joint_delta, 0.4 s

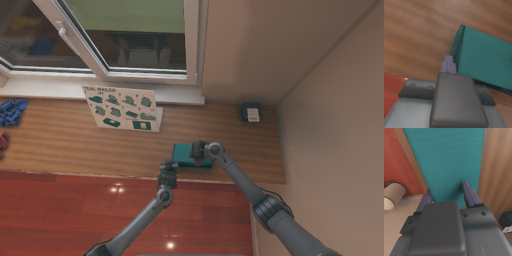R joints 14 6 -40 73 -45 -73 -5, 386 -31 846, 4 0 -100, 100 -4 4, 67. L joints -12 11 -41 85 33 -38 20, 374 122 822, 57 6 -82, 11 -99 0, 0. Torso joints 719. Base. Head 0 69. Camera 216 0 1747, 36 0 -93, 0 -100 0

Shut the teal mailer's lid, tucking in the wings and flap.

R497495494461509522491511 L500499500498500500500501 T499 B500500500 E501500
